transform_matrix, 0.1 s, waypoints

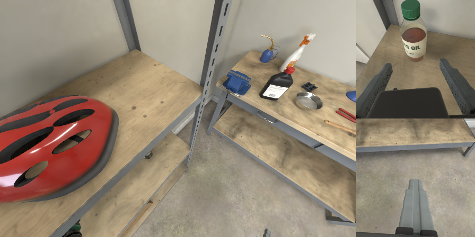R 173 -418 83, 48 -60 -64, -78 -63 0, 0. L 187 522 117, 25 73 -63, 95 -32 0, 80. Base. Camera 271 2 889, 55 1 -83, 2 -100 0
right matrix: 0.397 -0.780 0.483 0.173 -0.498 -0.625 -0.600 -0.418 0.771 -0.003 -0.637 0.083; gripper: 0.000
left matrix: 0.201 0.947 0.251 0.187 0.598 -0.322 0.734 0.522 0.776 0.003 -0.630 0.117; gripper: 0.080
base: 0.000 0.000 0.000

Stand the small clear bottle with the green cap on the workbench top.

right matrix: 0.402 -0.779 0.481 0.174 -0.495 -0.627 -0.602 -0.418 0.770 0.004 -0.638 0.084
left matrix: 0.201 0.947 0.251 0.198 0.597 -0.322 0.734 0.553 0.776 0.003 -0.630 0.102; gripper: 0.079
